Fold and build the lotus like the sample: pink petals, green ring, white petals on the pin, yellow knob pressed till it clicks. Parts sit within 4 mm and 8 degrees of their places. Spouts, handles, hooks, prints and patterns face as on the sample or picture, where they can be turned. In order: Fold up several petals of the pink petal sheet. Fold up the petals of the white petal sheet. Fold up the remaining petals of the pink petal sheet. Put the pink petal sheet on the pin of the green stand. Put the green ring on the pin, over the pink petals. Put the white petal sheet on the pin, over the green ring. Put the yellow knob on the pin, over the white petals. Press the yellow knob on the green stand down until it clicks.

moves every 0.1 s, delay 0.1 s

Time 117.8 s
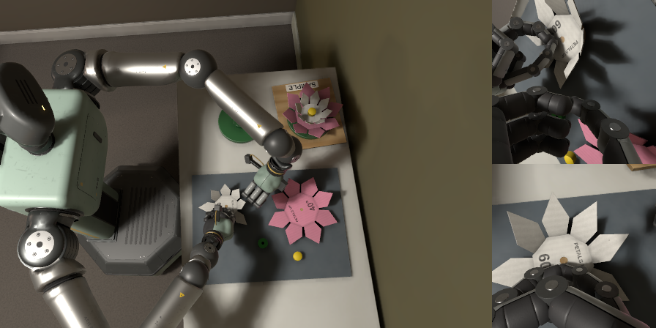C572 R481812309524570567597482485000t500480637i523460543m500488642r477460539e422743200 L504798318464585461557553563000t500500645i523489608m500489608r477489608e464721387

R496485494 L501492505
R497487495 L501493504
R497492496 L501495503
R498496497
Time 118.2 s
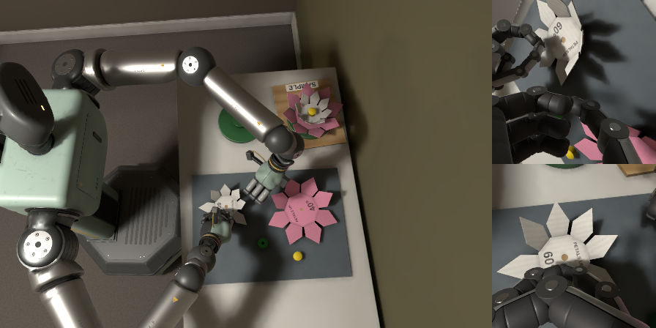C572 R480807307524570567597482485000t500480637i523460543m500488642r477460539e419741199 L505795319464585461557553563000t500500645i523489608m500489608r477489608e463719386

hold
hold
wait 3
L498500502
hold
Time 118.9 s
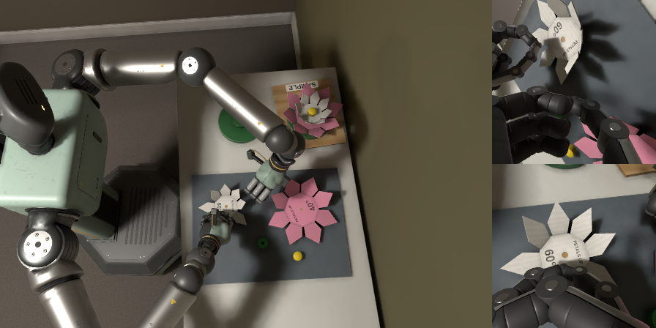C572 R479807306524571567597482485000t500480637i523460543m500488642r477460539e419741198 L505795319464585461557553563000t500500645i523489608m500489608r477489608e463719386

L498499502
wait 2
Rt500518496i500523481m500505381r500526481
Rt500522499i500511488m500486391r500512491
Rt500536497i500487530m500473429r500487531
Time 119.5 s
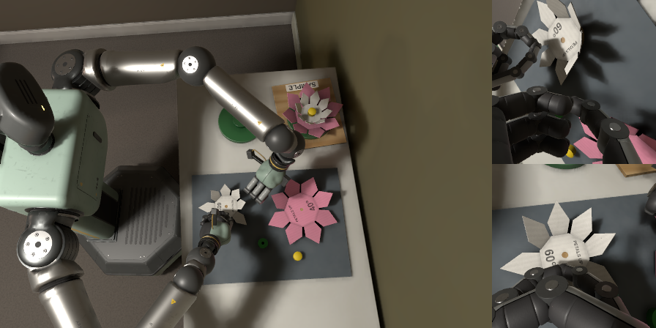C572 R479807306524571567597482485000t500480637i523460543m500488642r477459540e419741198 L505795320464585461557553563000t500500645i523489608m500489608r477489608e463719387

Rt500545495i500509589m500485479r500509592
Rt500547491i500548609m500520511r500548611
Rt500540488i500552585m500522510r500552587
Rt500531486m500507507
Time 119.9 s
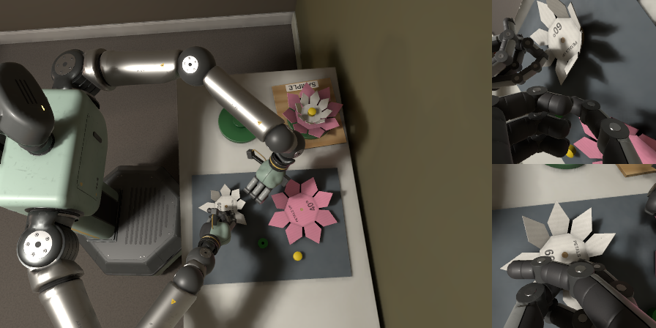C572 R479807306524571567597482485000t500515640i523490648m500524656r477490648e419741198 L505795320464585461557553563000t500500645i523489608m500489608r477489608e463719387

Rt500517490i500516508m500501501
Rt500507494i500510501m500491496r500508501
Rt500494500i500505489m500483483r500506488
Rt500484503i500505469m500486465r500508469
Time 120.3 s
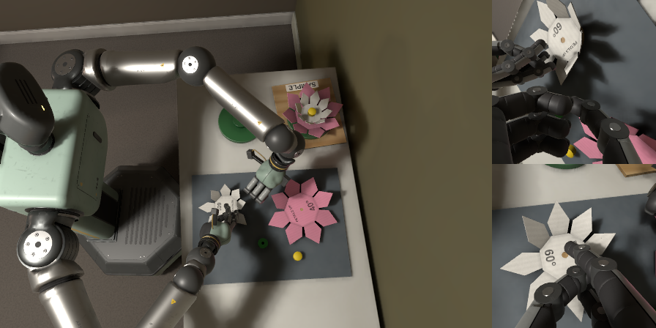C572 R479807306524571567597482485000t500520637i523499650m500527654r477498650e419741198 L505795320464585461557553563000t500500645i523489608m500489608r477489608e463719387

Rt500477505i500510460m500491457r500509460
Rt500482505i500512471m500492465r500512471
Rt500484505m500495476
Rt500492502m500500492
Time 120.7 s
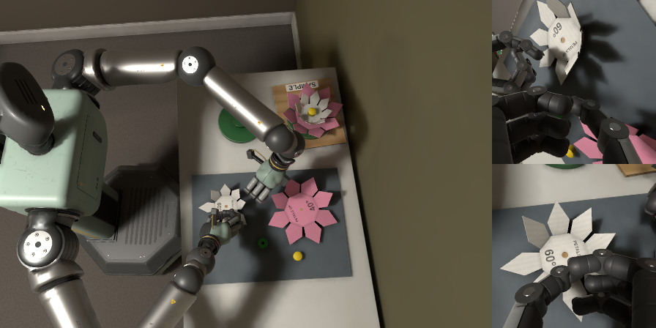C572 R479807306524571567597482485001t500499641i523509612m500518612r477508611e419741198 L505795320464585461557553563000t500500645i523489608m500489608r477489608e463719387

Rt500496502i500503497m500498495r500504497
Ri500502497m500498498r500502497 Lt500499500m500500501r500500501
Rm500497498 Lt500494500i500503510m500503511r500503510
Rt500502501m500497499 Lt500481496i500507529m500507528r500507529
